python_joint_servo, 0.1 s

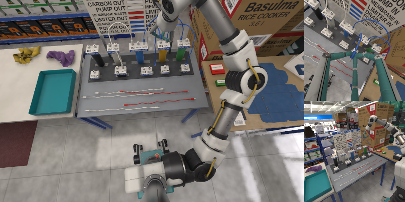R joints 137 32 -92 67 -83 97 -55, 689 -150 1248, 47 0 -88, 1 -100 0, 6, tips 0 -13 199, 3 6 197, -5 6 198. Torso joints 240. Base. Camera 158 -16 1736, 35 -5 -93, -16 -99 0
arm.servo_j([2.392, 0.556, -1.609, 1.167, -1.450, 1.684, -0.963])
arm.gripper.move(0.006)
arm.move_thumb(0.000, -0.013, 0.199)
arm.move_index(0.003, 0.006, 0.197)
arm.move_middle(-0.005, 0.006, 0.198)
torso.move(0.240)
base.move(0.000, 0.000, 0.000)

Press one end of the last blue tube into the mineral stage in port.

arm.servo_j([2.392, 0.557, -1.609, 1.168, -1.451, 1.684, -0.962])
arm.gripper.move(0.004)
arm.move_thumb(0.000, 0.004, 0.192)
arm.move_index(-0.009, -0.005, 0.190)
arm.move_middle(0.007, -0.008, 0.191)
